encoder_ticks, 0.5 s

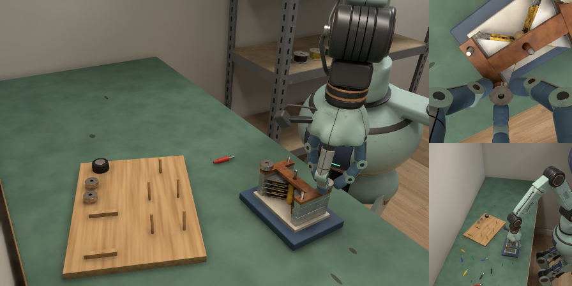R joints -27 14 113 -6 44 -165, 368 191 99, 0 0 -100, -96 -28 0, 22, tips 0 -18 147, 17 10 147, -16 10 147. Torso joints 223. Base. Camera 890 457 497, -59 -62 -52, -74 67 3
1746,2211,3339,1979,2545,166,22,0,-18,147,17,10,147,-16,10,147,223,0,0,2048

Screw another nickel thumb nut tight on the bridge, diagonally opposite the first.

1745,2210,3340,1979,2544,837,4,0,-7,142,6,4,141,-5,3,141,223,0,0,2048
